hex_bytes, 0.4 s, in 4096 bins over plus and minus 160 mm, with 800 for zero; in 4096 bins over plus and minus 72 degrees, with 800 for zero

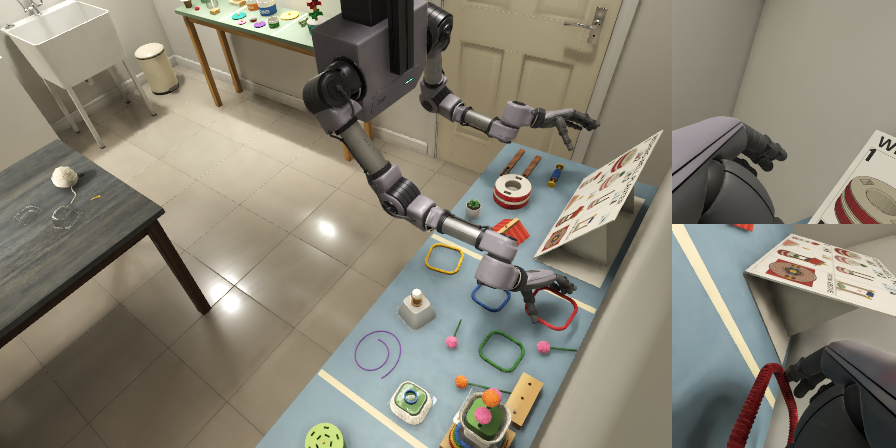R 429 1083 655, 47 77 -43, 73 -6 68, 96, tips 14 -18 121, 26 109 123, 5 103 126, -16 101 122, -39 98 105. L 672 959 1183, 59 51 -62, -79 22 -57, 96, tips 15 12 123, 26 -105 124, 5 -106 125, -16 -106 122, -40 -102 103. Base. Camera 1151, -9 73 68, 99 13 0

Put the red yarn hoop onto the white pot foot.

8617037268077F581E065800800800800800800800800800800800800800800800800800800800800800000800800800800800800800800800800800800800800800800800800
